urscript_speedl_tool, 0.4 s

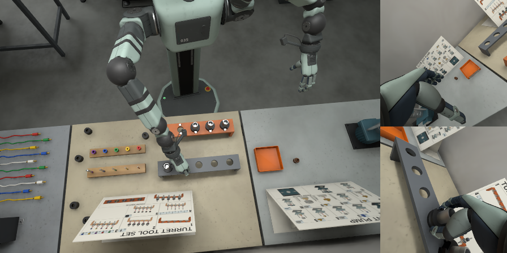R -36 981 164, 0 100 1, 53 1 -85, 39, tips 13 14 104, 20 65 105, 5 65 105, -8 35 48. L 413 733 460, 0 100 0, -23 0 97, 81, tips 13 10 103, 18 -89 104, 3 -89 105, -11 -90 102. Base. Camera 1087, 0 94 34, 100 0 0

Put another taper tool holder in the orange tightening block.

speedl(in_tool([0.006, -0.010, -0.144, 0.01, 0.00, 0.09]), a=5) # right
rq_move(178) # right
set_thumb([0.000, 0.000, 0.000]) # right
set_index([0.000, 0.000, 0.000]) # right
set_middle([0.000, 0.000, 0.000]) # right
set_ring([0.000, 0.000, 0.000]) # right
speedl(in_tool([0.001, 0.001, -0.001, 0.00, 0.00, 0.00]), a=5) # left
rq_move(0) # left
set_thumb([0.000, 0.000, 0.000]) # left
set_index([0.000, 0.000, 0.000]) # left
set_middle([0.000, 0.000, 0.000]) # left
set_ring([0.000, 0.000, 0.000]) # left
set_base([0.000, 0.000, 0.000])
